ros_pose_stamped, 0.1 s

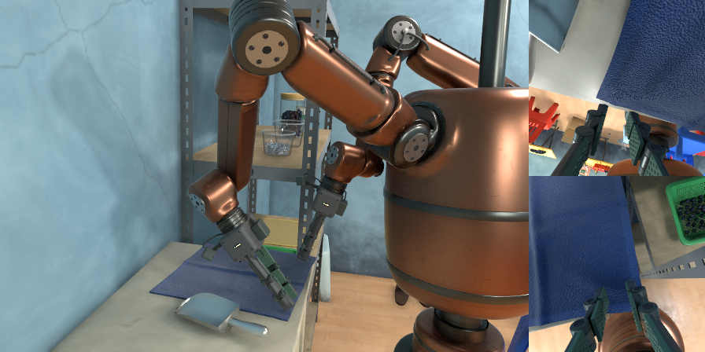R 295 273 839, 22 22 -95, 71 -71 0, 29. L 129 457 841, -45 -44 -78, 71 -71 0, 30. Camera -505 946 1296, 81 -54 -24, -55 -84 4
right_pose: {position: {x: 0.2947, y: 0.2727, z: 0.8394}, orientation: {x: -0.912, y: -0.378, z: -0.145, w: 0.060}}
right_gripper: {position: 0.0286}
left_pose: {position: {x: 0.1285, y: 0.4568, z: 0.8407}, orientation: {x: 0.871, y: 0.360, z: -0.308, w: 0.127}}
left_gripper: {position: 0.0302}

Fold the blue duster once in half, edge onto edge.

right_pose: {position: {x: 0.2943, y: 0.2714, z: 0.8422}, orientation: {x: -0.912, y: -0.378, z: -0.146, w: 0.060}}
left_pose: {position: {x: 0.1303, y: 0.4568, z: 0.8435}, orientation: {x: 0.871, y: 0.360, z: -0.309, w: 0.128}}
